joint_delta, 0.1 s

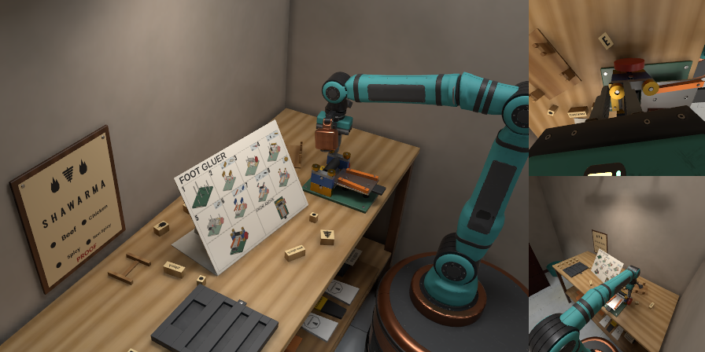R joints -3 -10 113 0 78 -95, 547 29 113, -1 0 -100, -99 -15 1, 24. Base. Camera -43 1501 1110, 41 -70 -58, -86 -51 2

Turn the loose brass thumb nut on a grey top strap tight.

R502500500505495807490 B500500500
